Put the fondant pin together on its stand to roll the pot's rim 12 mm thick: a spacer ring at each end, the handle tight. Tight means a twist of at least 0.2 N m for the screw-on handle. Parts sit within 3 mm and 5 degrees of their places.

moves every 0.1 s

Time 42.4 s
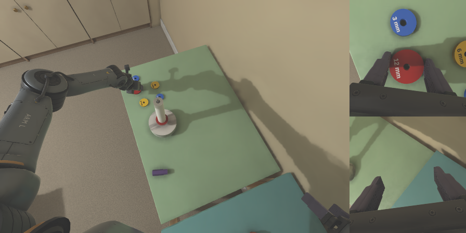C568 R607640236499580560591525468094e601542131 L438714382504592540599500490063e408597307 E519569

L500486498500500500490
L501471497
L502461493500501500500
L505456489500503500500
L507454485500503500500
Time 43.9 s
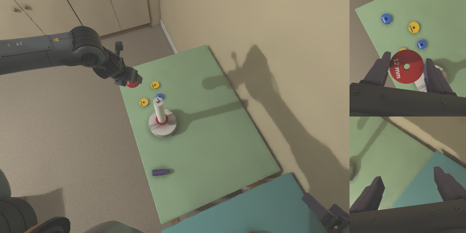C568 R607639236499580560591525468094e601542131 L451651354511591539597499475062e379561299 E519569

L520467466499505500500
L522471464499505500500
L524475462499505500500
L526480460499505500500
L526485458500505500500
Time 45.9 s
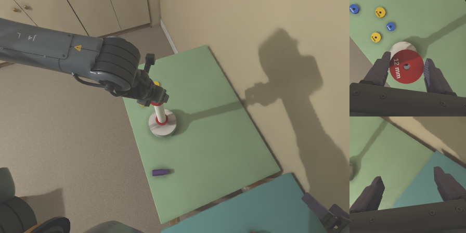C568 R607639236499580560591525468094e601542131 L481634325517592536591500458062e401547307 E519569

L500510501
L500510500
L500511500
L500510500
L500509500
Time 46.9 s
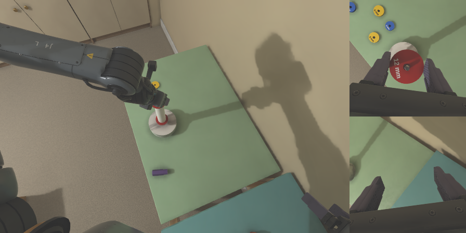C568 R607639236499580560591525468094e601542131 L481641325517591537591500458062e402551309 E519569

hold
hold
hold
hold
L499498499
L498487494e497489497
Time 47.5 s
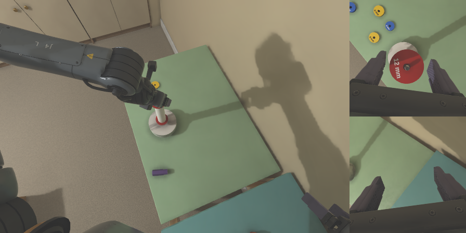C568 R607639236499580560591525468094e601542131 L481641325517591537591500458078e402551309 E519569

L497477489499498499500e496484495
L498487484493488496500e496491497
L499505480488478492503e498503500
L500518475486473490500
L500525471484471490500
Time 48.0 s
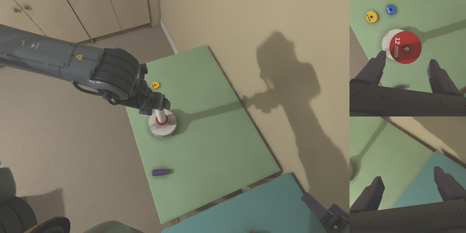C568 R607640236499580560591525468094e601542131 L480640315518594528598486486078e400550308 E519569

L499529470484471490500
L499531469485471489500
L498533467485471489500
L498534467484471489500e486528497
L498536466484471490500
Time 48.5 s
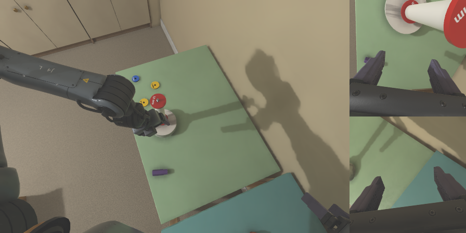C568 R607640236499580560591525468094e601542131 L480657297526596511584472546081e395565308 E519569

L497536466485472490500
L497537466486473490500
L496537467487474490500
L496537467487475490500
L496537467487476490500e477531478
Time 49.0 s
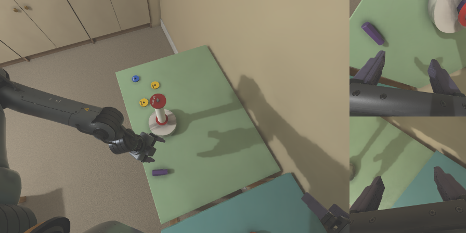C568 R607640236499580560591525468094e601542131 L478678279541591503543478587081e383585300 E519569

L496537468487476491500e481531477
L496536471487475491500e482531475
L495535472489478491500e486529476
L494532474491482493500
L496525480494488495500
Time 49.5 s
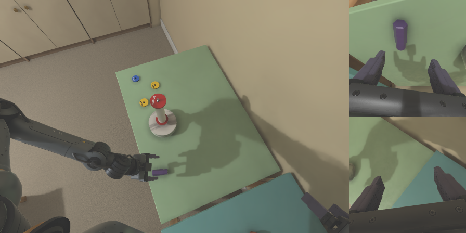C569 R607640236499580560591525468094e601542131 L475697262553585503500497600081e376601288 E519569

L498518486496492496500
L499509493
L499503498
hold
L501500500500500500500
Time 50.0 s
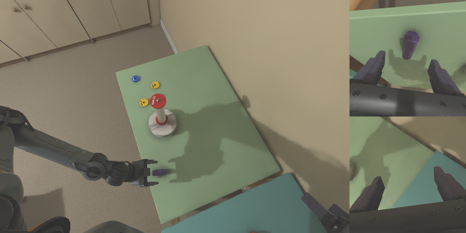C568 R607640236499580560591525468094e601542131 L475702258556583504492500600081e375605285 E519569

L501501500
L506507501
L511514502
L509518501
L504518500
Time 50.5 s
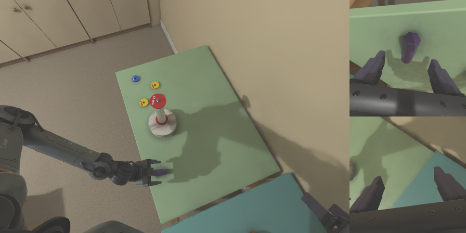C568 R607640236499580560591525467094e601542131 L478707259556583504492500600081e380610286 E519569

L500517500
L500515500e508508501
L500509500e506504502
L500503500
hold
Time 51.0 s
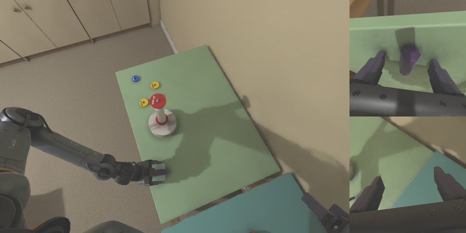C568 R607640236499580560591525468094e601542131 L478714259556583504492500600081e383613286 E519569

hold
L500500500500499500460
L500500500500499500460
L500500500500500500460
hold
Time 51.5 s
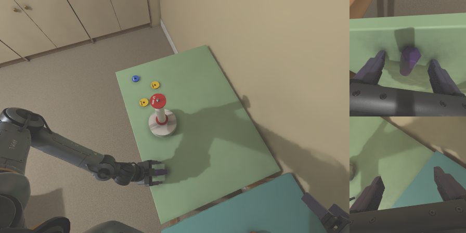C569 R607640236499580560591525468094e601542131 L478714259556583504491500600081e383613286 E519569

hold
L500500500500500500460
L500500500500500500460
L500500500500500500460
hold
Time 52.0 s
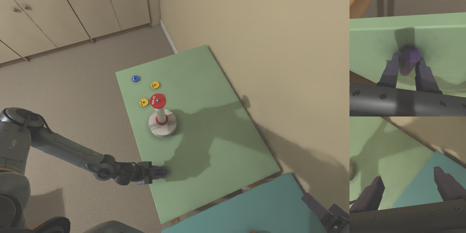C568 R607640236499580560591525468094e601542131 L478714259556583504492500600029e383613286 E519569

hold
L500497500
L501485501
L502472503
L503465505502502502500
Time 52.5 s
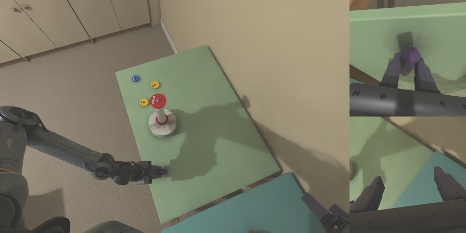C569 R607640236499580560591525468094e601542131 L479707259556583504492500600029e380610287 E519569

L506464508504504504500e499481512
L512463514507508509500
L517461519510512513500
L518460523512514514500e558469548
L516460525513515515500e583452556
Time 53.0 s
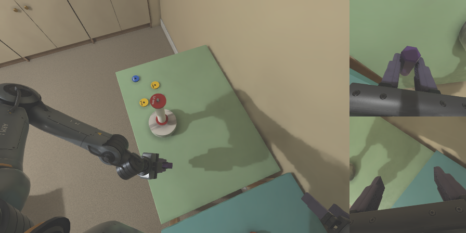C569 R607640236499580560591525468094e601542131 L485686267542590509510485598029e393597302 E519569

L513460529514515517500e594446545
L511460532515515518500e588445528
L510459532516515518500e578444514
L509458532516516519500e573435502
L506458532516517519500e566423489
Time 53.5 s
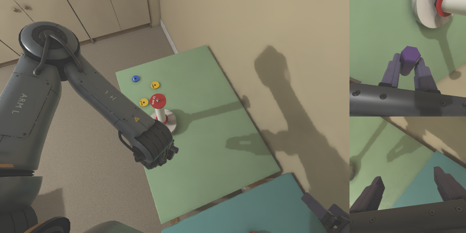C569 R607640236499580560591525468094e601542131 L491664284517595526546468583029e436566315 E519569

L503459533517517519500e556418478
L500461533517517520500e549424468
L498463532516517520500e541434462
L495466531516517519500e530450464
L492468531516518518500e525460464
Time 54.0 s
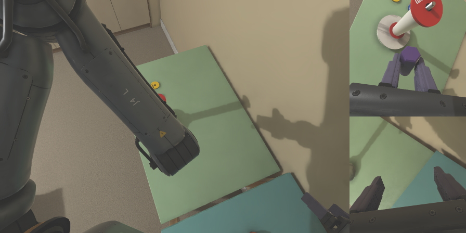C568 R607640236499580560591525468094e601542131 L491642301497585553580470552029e459528299 E519569

L489470530516518519500e522471468
L488472528517517519500e520481475
L486476526516516517500
L485478525514515516500
L485482522512513513500e511492485
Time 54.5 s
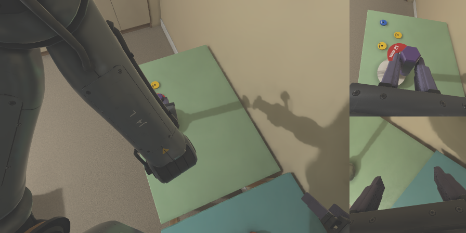C569 R607640236499580560591525468094e601542131 L484628317493563577598492516029e468518286 E519569

L488486517509509510500e513490480
L493492509505505506500e509493486
L498497503
hold
hold
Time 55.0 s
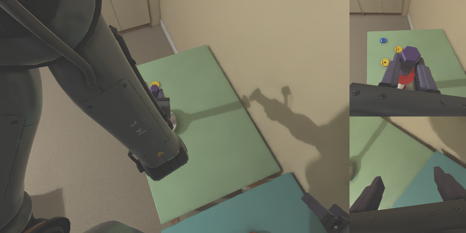C568 R607640236499580560591525468094e601542131 L480624322494556583600500506029e472515281 E519569

L501506503500500499500
L501511507
L500510505
L500507501
L500506500
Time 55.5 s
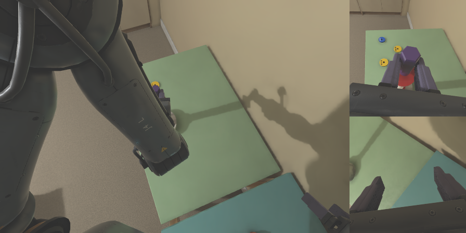C568 R607640236499580560591525468094e601542131 L480628323495556583600500506029e473519283 E519569

L500506500
L500505500
L500505500
hold
hold
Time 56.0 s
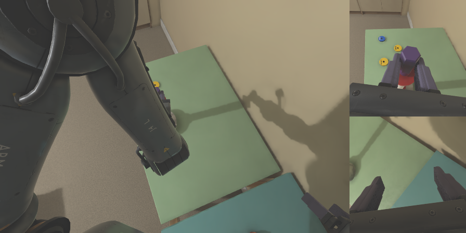C568 R607640236499580560591525468094e601542131 L480630324495556583600500506029e475521284 E519569

hold
L500501499500500499525
hold
hold
hold
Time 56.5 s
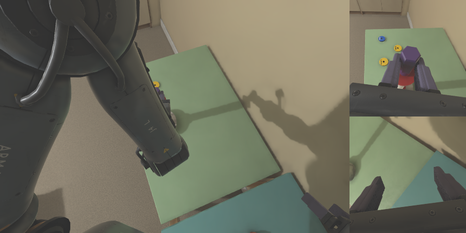C568 R607640236499580560591525468094e601542131 L480630323495556583600499506029e475522284 E519569

hold
hold
hold
hold
L500501501496500500500
